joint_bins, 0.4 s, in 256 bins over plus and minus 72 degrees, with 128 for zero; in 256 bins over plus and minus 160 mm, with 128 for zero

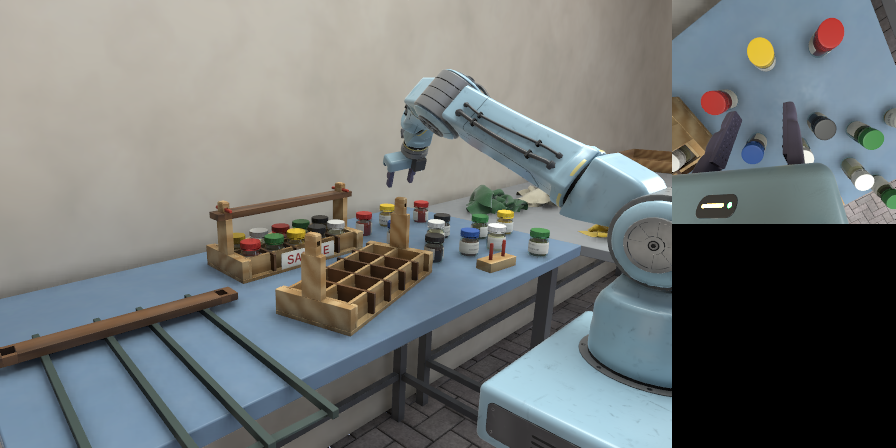R joints 2 65 -57 58 -106 -57 -17, 753 -325 156, 42 -30 -86, -38 -92 14, 51. Torso joints 519. Base. Camera -93 696 383, 72 -64 -26, -67 -75 0

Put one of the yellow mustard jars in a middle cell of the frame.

137 147 123 101 132 147 155 181 128 128 128 128
